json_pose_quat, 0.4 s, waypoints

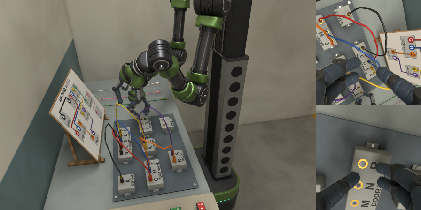R 398 92 82, -13 1 -99, -96 -24 12, 23, tips 0 -21 146, 12 19 146, -12 19 147. L 479 413 361, 30 -14 -94, 81 -48 33, 22, tips 0 20 145, 12 -19 147, -12 -19 147. Base. Camera 491 1173 822, -14 -83 -54, -98 21 -6
{"right": {"position": [0.398, 0.092, 0.082], "rotation": [0.038, 0.786, -0.615, -0.053], "gripper": 0.023, "thumb": [0.000, -0.021, 0.146], "index": [0.012, 0.019, 0.146], "middle": [-0.012, 0.019, 0.147]}, "left": {"position": [0.479, 0.413, 0.361], "rotation": [0.138, 0.855, 0.490, 0.098], "gripper": 0.022, "thumb": [0.000, 0.020, 0.145], "index": [0.012, -0.019, 0.147], "middle": [-0.012, -0.019, 0.147]}, "base": [0.000, 0.000, 0.000]}

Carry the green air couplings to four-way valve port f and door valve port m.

{"right": {"position": [0.387, 0.035, 0.078], "rotation": [0.134, 0.752, -0.645, -0.021], "index": [0.012, 0.019, 0.147]}, "left": {"position": [0.609, 0.347, 0.465], "rotation": [0.074, 0.904, 0.391, 0.156], "gripper": 0.023, "thumb": [0.000, 0.021, 0.145], "middle": [-0.012, -0.020, 0.147]}, "base": [0.000, 0.001, -0.001]}
